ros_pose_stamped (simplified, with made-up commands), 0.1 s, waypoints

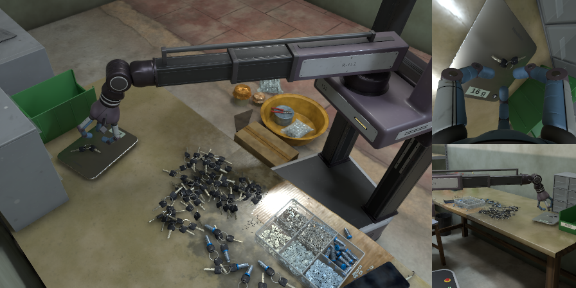R 926 -184 76, 41 -9 -91, 60 -72 35, 35, tips 0 -26 133, 22 13 133, -22 13 133. Camera 921 686 905, -30 -62 -73, -92 40 4
pose: {position: {x: 0.9256, y: -0.1835, z: 0.0761}, orientation: {x: 0.910, y: 0.354, z: 0.181, w: 0.120}}
gripper: {position: 0.0350}
thumb: {thumb_x: 0.0000, thumb_y: -0.0259, thumb_z: 0.1326}
index: {index_x: 0.0219, index_y: 0.0125, index_z: 0.1327}
middle: {middle_x: -0.0221, middle_y: 0.0125, middle_z: 0.1327}

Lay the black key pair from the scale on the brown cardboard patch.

pose: {position: {x: 0.9320, y: -0.1860, z: 0.0653}, orientation: {x: 0.907, y: 0.389, z: 0.128, w: 0.093}}
gripper: {position: 0.0362}
thumb: {thumb_x: 0.0000, thumb_y: -0.0257, thumb_z: 0.1326}
index: {index_x: 0.0222, index_y: 0.0126, index_z: 0.1328}
middle: {middle_x: -0.0224, middle_y: 0.0126, middle_z: 0.1329}
